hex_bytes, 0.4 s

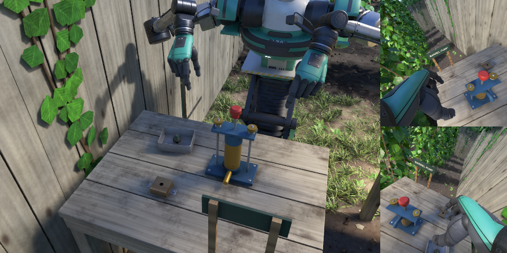R -6 501 872, 24 97 -8, -36 1 -93, 47, tips 15 4 124, 15 89 125, 7 44 74, -10 41 66, -22 39 60. L 272 501 763, -24 96 11, 36 -1 93, 47, tips 15 -4 125, 15 -89 126, 6 -43 74, -10 -40 66, -22 -39 60. Base. Camera 833, -2 62 78, 100 3 0

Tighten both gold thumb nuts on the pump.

done
